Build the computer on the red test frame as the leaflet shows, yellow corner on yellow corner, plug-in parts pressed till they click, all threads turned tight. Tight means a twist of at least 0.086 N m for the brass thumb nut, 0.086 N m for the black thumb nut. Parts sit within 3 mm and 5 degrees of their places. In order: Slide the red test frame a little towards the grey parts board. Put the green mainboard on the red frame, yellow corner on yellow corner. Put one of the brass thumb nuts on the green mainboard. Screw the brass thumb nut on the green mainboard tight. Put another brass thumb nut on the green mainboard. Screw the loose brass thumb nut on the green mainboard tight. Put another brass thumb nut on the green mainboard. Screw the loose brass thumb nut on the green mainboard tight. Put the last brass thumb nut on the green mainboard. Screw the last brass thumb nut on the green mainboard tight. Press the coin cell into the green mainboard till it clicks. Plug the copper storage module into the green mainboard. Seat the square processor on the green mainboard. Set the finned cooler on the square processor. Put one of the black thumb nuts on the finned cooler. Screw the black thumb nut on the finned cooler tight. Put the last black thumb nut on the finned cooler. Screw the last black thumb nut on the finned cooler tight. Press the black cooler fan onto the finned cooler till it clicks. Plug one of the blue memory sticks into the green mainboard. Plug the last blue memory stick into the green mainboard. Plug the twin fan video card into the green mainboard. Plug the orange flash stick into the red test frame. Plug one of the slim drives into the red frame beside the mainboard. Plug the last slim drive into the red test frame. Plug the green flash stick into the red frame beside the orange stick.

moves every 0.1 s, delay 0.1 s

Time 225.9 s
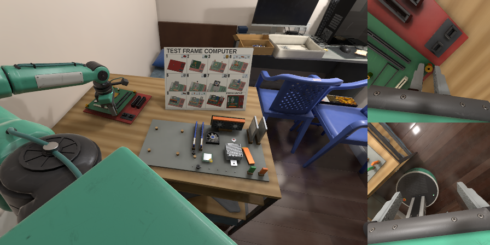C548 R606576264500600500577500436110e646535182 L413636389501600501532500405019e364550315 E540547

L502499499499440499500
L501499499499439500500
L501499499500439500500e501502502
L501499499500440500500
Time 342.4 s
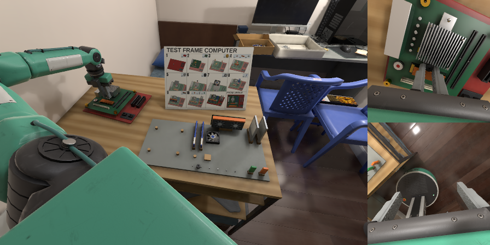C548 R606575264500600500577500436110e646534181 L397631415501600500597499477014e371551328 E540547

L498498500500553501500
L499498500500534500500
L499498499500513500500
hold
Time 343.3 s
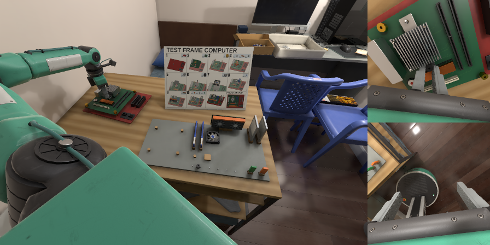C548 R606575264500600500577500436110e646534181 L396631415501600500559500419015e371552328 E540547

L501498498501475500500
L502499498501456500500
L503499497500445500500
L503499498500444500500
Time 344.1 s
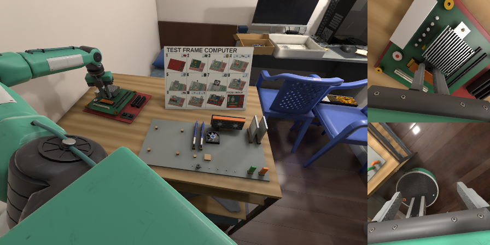C548 R606575264500600500577500436110e646534181 L398631415500600500596500527017e372551328 E540547

hold
hold
L500498498501502500493
L500498498500507500500
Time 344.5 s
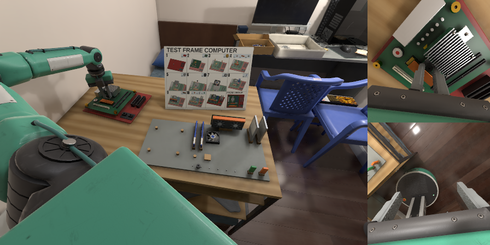C548 R606575264500600500577500436110e646534181 L398631415500600500595500530017e372551328 E540547

L499498499500525500500
L498498499500544500500
L497498499500555500496
L497498500500556500500
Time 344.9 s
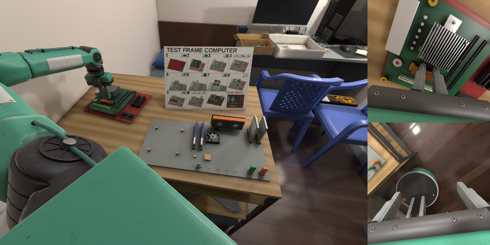C548 R606575264500600500577500436110e646534181 L397631415500600500599500487013e371551328 E540547

L498498500500556500500e500504501
L498498500500553500500
L499498500500534500500
hold
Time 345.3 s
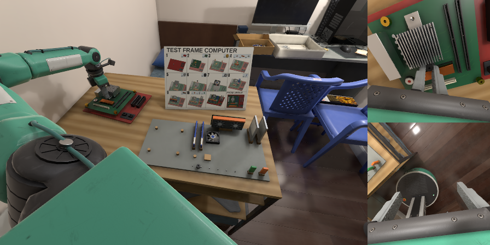C548 R606575264500600500577500436110e646534181 L396631415501600500562500422013e371552328 E540547

hold
hold
L500498499501498500510
L500498498501493500504
L501499498500475500500
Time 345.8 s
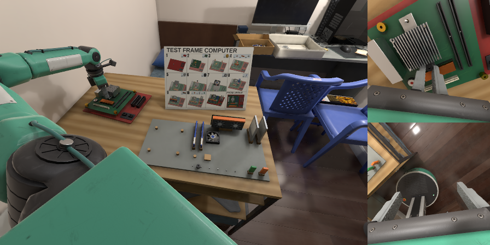C548 R606575264500600500577500436110e646534181 L396631415501600500560500420022e371552328 E540547

L502499497500456500500
L503499498500446500500
L503498498500444500500
L503499498500444500500
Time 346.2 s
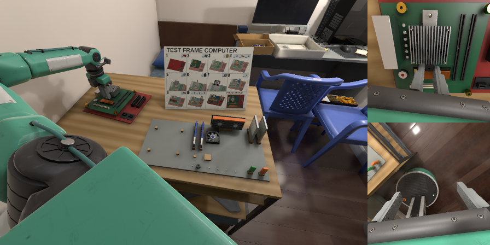C548 R606575264500600500577500436110e646534181 L397631415500600500592500461017e371551328 E540547

L502499499501447500500
L501498499501466500500
L500498499500486500500
hold
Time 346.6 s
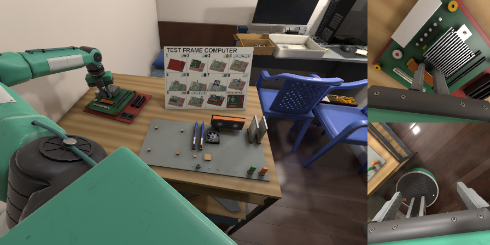C548 R606575264500600500577500436110e646534181 L398631415500600501596500529017e372551328 E540547

hold
L500499498500503500493
L500498498500508500500
L499498498500526500500e499503499
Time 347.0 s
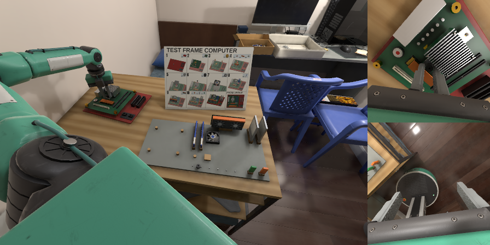C548 R606575264500600500577500436110e646534181 L398631415500600500595500530016e372551328 E540547

L498498498500544500500
L497498499500554500500
L497498499500556500496
L498498500500557500505
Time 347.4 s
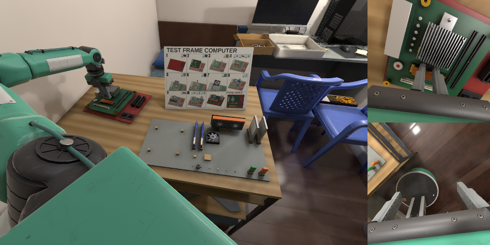C548 R606575264500600500577500436110e646534181 L397631415500600500597500477014e371551328 E540547

L498498500500552500500
L499498500500534500500
hold
hold
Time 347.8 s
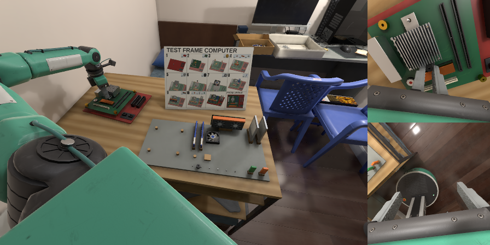C548 R606575264500600500577500436110e646534181 L396632415501600500560500420014e372551328 E540547

hold
L500498498500498501510
L500498498500493501503
L501498498501475500500
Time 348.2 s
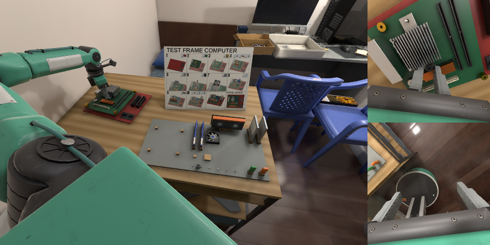C548 R606575264500600500577500436110e646534181 L396631415500600500562500422023e372551328 E540547

L502499497501456500500
L502499497500446500500
L502499498500443500500e500504501
L503498499501443499500
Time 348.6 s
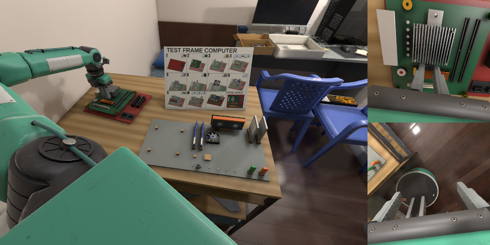C548 R606575264500600500577500436110e646534181 L397632415500600500598500481017e371551328 E540547

L503498499501447499500
L502499499500466500500
L501499499500487500500
hold
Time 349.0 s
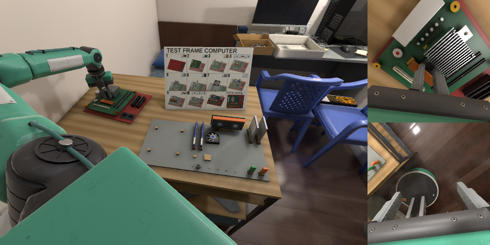C548 R606576264500600500577500436110e646534181 L398632415500600500595500531017e371552328 E540547

hold
L500498498500502500493
L500498498500507500500
L499498498500526500500
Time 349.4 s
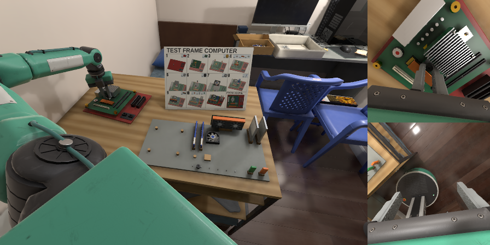C548 R606575264500600500577500436110e646534181 L398632415500600500596500529014e371552328 E540547

L498498498500545500500
L497498499500554500496
L497498500500556500500
L498498500500557501500
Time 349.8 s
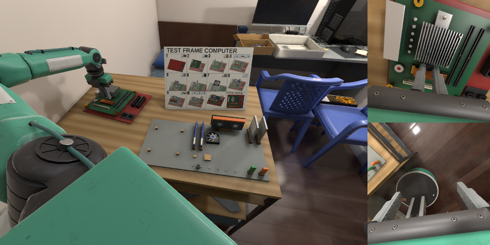C548 R606575264500600500577500436110e646534181 L397632415501600500594499467013e371551328 E540547

L498498500500552501500
L499498500500534500500
hold
hold
